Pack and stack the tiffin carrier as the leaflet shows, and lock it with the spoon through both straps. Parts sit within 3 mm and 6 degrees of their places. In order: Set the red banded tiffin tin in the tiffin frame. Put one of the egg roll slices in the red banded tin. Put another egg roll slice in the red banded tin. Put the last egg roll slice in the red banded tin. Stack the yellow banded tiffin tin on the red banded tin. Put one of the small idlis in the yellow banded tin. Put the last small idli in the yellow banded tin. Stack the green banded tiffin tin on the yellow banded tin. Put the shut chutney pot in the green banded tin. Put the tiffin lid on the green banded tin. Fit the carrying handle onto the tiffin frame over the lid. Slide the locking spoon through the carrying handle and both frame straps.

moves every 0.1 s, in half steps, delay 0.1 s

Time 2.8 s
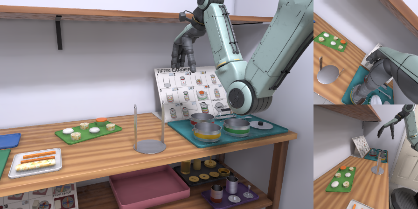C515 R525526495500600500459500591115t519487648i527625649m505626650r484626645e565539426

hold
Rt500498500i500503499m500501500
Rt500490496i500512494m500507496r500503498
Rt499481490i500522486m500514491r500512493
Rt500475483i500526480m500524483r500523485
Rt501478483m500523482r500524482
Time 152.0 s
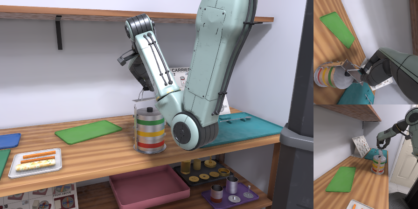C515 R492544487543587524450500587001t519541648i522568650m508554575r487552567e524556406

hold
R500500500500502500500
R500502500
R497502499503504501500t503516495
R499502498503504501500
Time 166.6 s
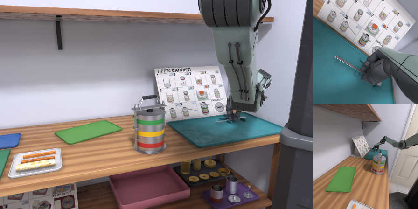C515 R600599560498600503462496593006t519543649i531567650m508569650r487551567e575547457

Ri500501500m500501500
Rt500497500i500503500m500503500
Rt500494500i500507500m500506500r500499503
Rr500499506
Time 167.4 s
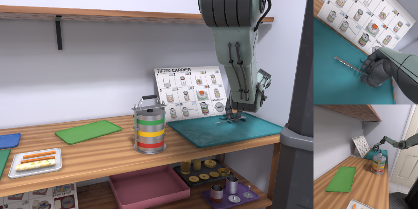C515 R600599560498600503462496593020t519536649i531575650m508576650r487550575e576547457

R510500502501500497500
R519500507503502492500r500500501
R524500509504502489500
R524500509504502489500
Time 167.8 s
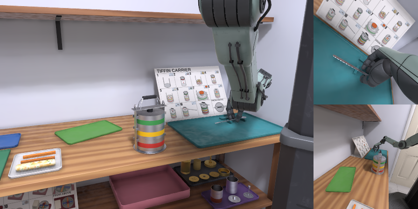C515 R603599561501600504463496593020t520536649i531575650m508576650r487549579e576546457

R521500508503502492500
R517500508504502494500
R511500504502502495500
hold
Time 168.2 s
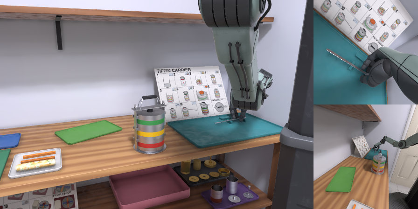C515 R607599562506600506464496593020t520536649i531575650m508576650r487549579e577545458

R500498500
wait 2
R500500500
Rt500503500i500498500m500498500
R498500501502494499500t500506500i500494500m500495500
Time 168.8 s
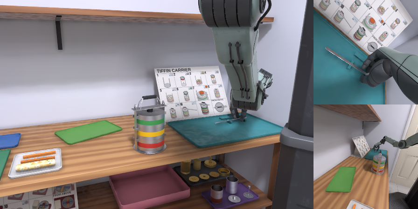C515 R608599563508599507464496593020t520536649i531575650m508576650r487549579e577545458

R498498501502488499500t500506500m500495500
Rt500506500i500494500m500495500
Rt500505500i500494500m500494500
R500500500t500506500i500494500m500494500
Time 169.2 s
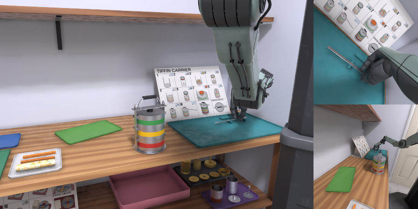C515 R608599563508599508459496591009t520542649i531570650m508571650r487549579e577544458

R500500500500498500500t500503499i499498499m500499499
Rt501509497i499497498m500498498r500500498
Rt501514495i498495497m499496497r500500496
Rt501514495i498494497m499494497
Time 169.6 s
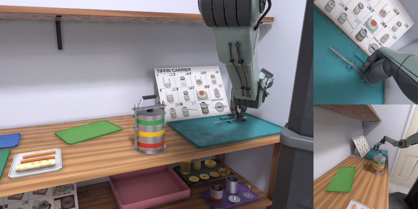C515 R608599563508599508458496591006t520543649i531568650m508569650r487549579e578544458

Rt501514495i498492497m499493497r500500496
Rr500500497
Rr500500497
Rr500501497
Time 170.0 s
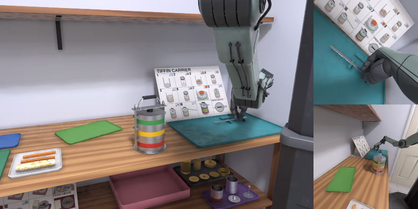C515 R608599563508599508458496591004t519545649i530568650m508568650r487549574e578544458

hold
Rr500498499
Ri499493498r500498499
Rr500498499
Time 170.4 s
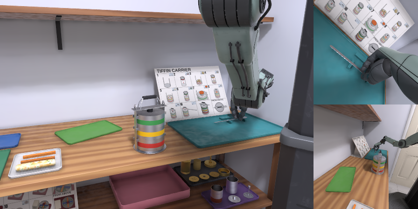C515 R608599563508599508458496591004t519545649i530568650m508568650r487548571e578544458

Rr500498500
Rt501513496r500498500
hold
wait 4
R500496500
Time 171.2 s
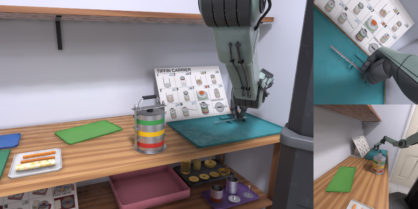C515 R608599563508599508458496591004t519545649i531568650m508568650r487545571e578544458

R500484500e500484500
R500468500e500466500
R500454500e500458500
R499448498e500460500
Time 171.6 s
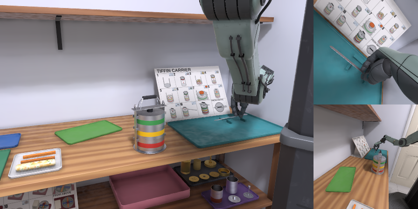C515 R608595563508599508458496591004t519545649i531568650m508568650r487545571e578540459

R499452498e500460500
R499458498e500458500
R500460500e500456500
R500458500e501456502
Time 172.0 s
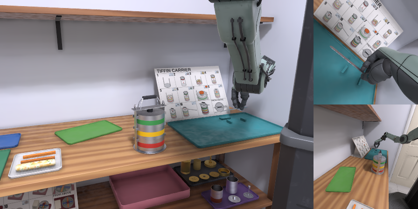C515 R608584563508599508458496591004t519545649i531568650m508568650r487545571e578531458

R499462498e500458500
R499472498e500460500
hold
hold
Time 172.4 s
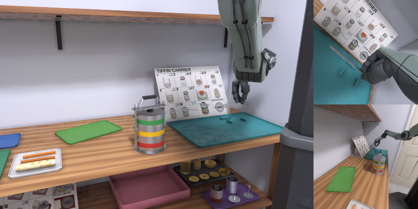C515 R608576563508599508458496591004t519545649i531568650m508568650r487545571e578521458

hold
hold
hold
R473494493
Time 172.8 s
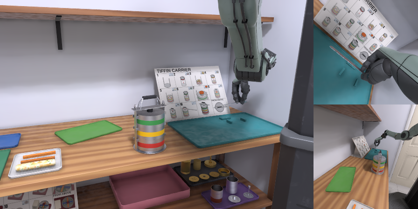C515 R608577563508599508458496591004t519545649i531568650m508568650r487545571e578521458

R444492484499498503500
R423492471499494503500
R413486463500494500500
R408484452498494501500
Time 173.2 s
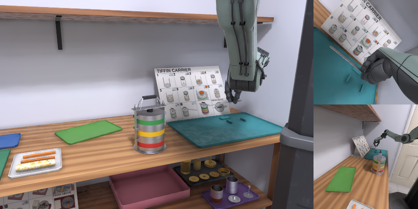C515 R595575558507599508456496590004t519545649i531568650m508568650r487545571e572528454

R411480444
R417476439497496503500
R420474435497496503500
R423474432497496503500
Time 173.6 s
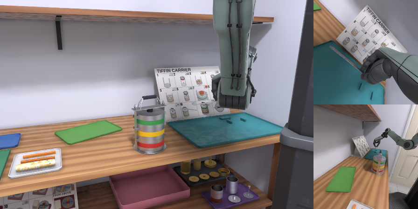C515 R578571548506599508454496589004t519545649i531568650m508568650r487545571e561540443

R423474428497496503500
R426474426496494502500
R428476425496494502500
R429478431497492503500
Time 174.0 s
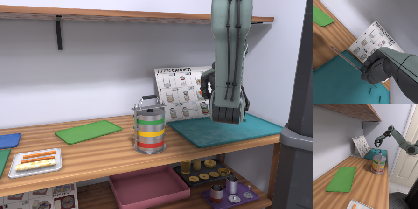C515 R560564530505600508451496587004t519545649i531568650m508568650r487545571e552548432

R434482438497490503500
R449486455498492501500
R468492473498494501500
R483498486
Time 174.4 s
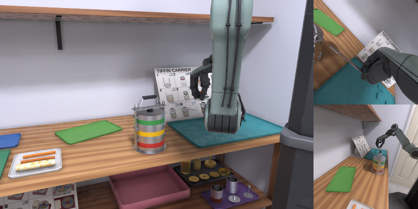C515 R547561518504600508446496584004t519545649i531568650m508568650r487545571e547552423

R493498494498498501500
R497498497
hold
hold
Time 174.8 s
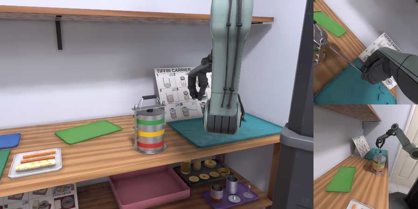C515 R545560517504600507445496583004t519545649i531568650m508568650r487545571e546553422

R500500500
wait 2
R494500496498500501500
R485500491
R482500490499500503500
R482500489
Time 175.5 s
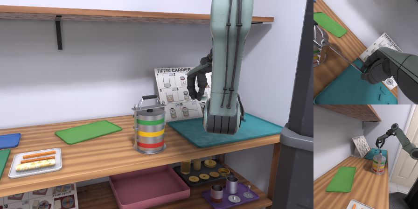C515 R543560516503600506445497583004t519545649i531568650m508568650r487545571e545553421

R484500490498500501500
R485500491
R486500493
R489498494
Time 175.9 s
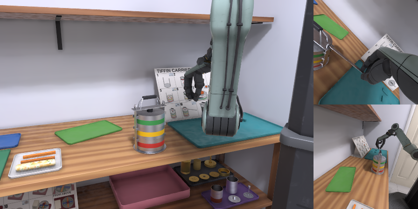C515 R540560513502600505445497583004t519545649i531568650m508568650r487545571e544554420

R493498494
R497500497
hold
hold
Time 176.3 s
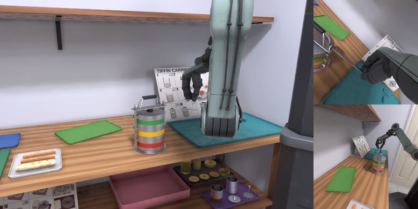C515 R538560512502600505445497583004t519545649i531568650m508568650r487545571e544554419

hold
R485500491
R469500481
R457500473500498500500
R449498471
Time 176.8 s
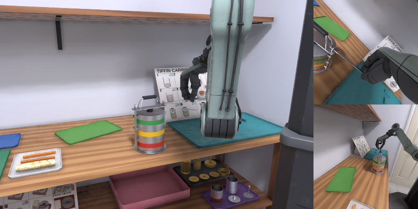C515 R536561511502600505445497583004t519545649i531568650m508568650r487545571e542555417

R448500469
R449500471499500503500
R453500473
R458498475501498502500
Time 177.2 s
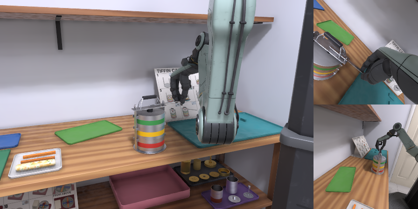C515 R523561504502600505444497583004t519545649i531568650m508568650r487545571e539556411

R467500480
R476500487
R482500490
R485500491
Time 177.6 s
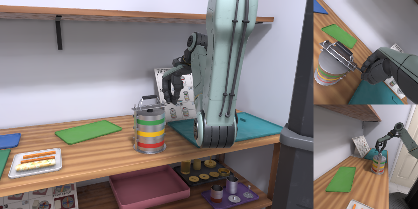C515 R516560500501600505443496582004t519545649i531568650m508568650r487545571e537557407

R488500492
R489500494
R493498494
R497498497
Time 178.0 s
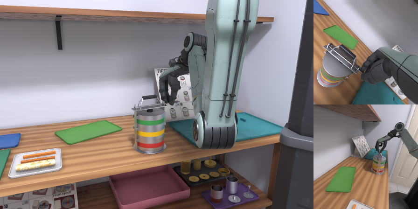C515 R513561498501600505443496582004t519545649i531568650m508568650r487545571e537557405

hold
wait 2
R500500500t501507498i499496499m500497499
Rt500501500i500499500m500499500
Rt500499500i500501500m500501500
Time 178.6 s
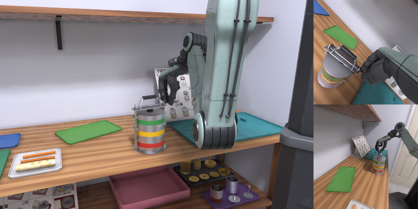C515 R512560498501600505443496582005t519545649i531568650m508568650r487545571e537557405

hold
Rt500500499i500501500m500501500
Rt500499500i500501500m500502500
Rt500495500i500506500m500505500
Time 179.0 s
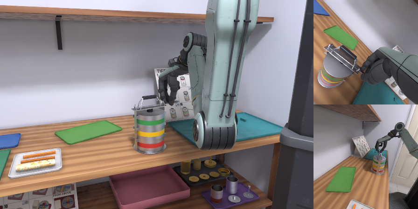C515 R512560498501600505443496582008t519543649i531570651m508570650r487545571e537557405

Rt500494500i500507499m500505500r500501505
Rt500496500i500505500
Ri500501500m500501500r500501505
R500494500i500499500r500502505
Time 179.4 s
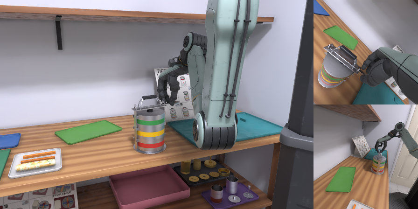C515 R512560498501600505443496582019t519538649i531576650m508575650r487546574e537557405

R500482500
R505476502
R518482505
R533490509
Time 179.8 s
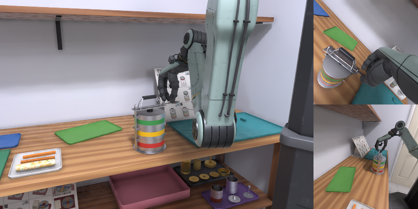C515 R512558498501600505443496582018t519537649i531575650m508575650r487548579e537557407

R546496514
R554502517
R556504516
R549504515
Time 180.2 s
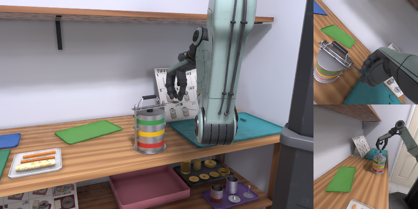C515 R522556501501600505443496582018t519537649i531575650m508575650r487548579e539556411

R541508512
R528514509
R512520503
R503520501
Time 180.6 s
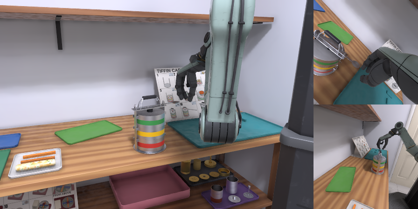C515 R531558504501600505443496582018t519537649i531575650m508575650r487548579e541556412

R500512500
R500504500
hold
hold
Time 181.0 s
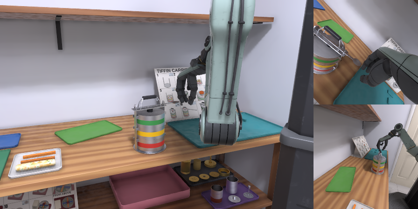C515 R532561504501600505443496582018t519537649i531575650m508575650r487548579e541556411

R489500496
R479498492
R474498487
R476500487
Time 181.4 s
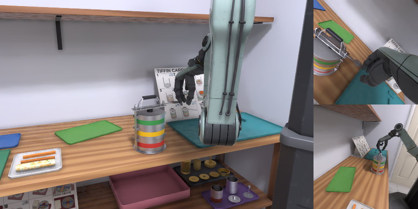C515 R529561503501600505443496582018t519537649i531575650m508575650r487548579e541556410

R479500488
R482500490
R489500494
R494500496
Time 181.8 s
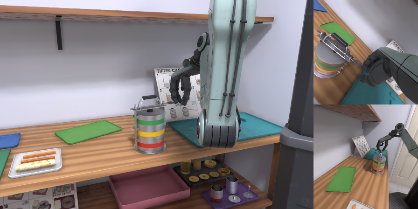C515 R525561500501600505443496582018t519537649i531575650m508575650r487548579e539557407

hold
hold
hold
R515490509t500497500i500503500m500503500
R530478517502500499500t500493500i500507500m500507500
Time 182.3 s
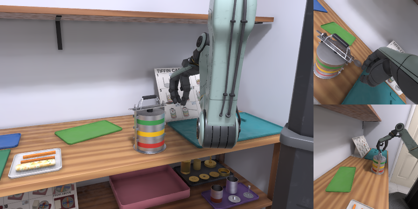C515 R524561500501600505443496582018t519537649i531575650m508575650r487548579e539557407

R533468514509500500500t500490500i500510500m500510500
R527462507516498501500t500489500i500511500m500511500
R524456500522498501500t500490500i500510500m500510500
R518454496527498501500
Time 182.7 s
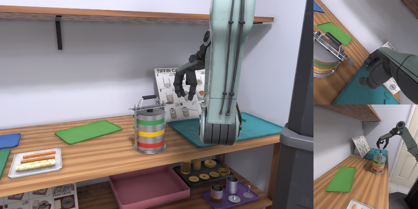C515 R531554503500599512443491582037t519528649i531584650m508584650r487548579e541556410

R513466494521498502500
R510480498513500500500
R504490500506500499500
hold
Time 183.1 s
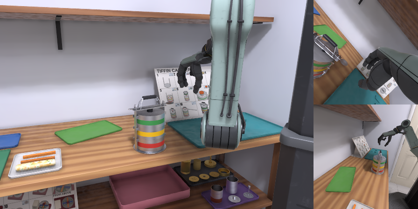C515 R534547503499596526442478579050t519522649i531591650m508591650r487548579e541557406

R500498500502500499500
hold
hold
hold
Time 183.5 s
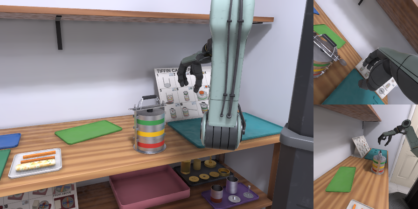C515 R534546503500596529442477578050t519522649i531591650m508591650r487548579e541557405

hold
hold
hold
hold
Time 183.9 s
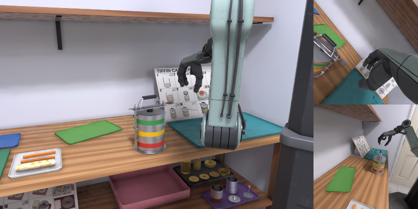C515 R534546503500596529442477578050t519522649i531591650m508591650r487548579e541557405

hold
hold
hold
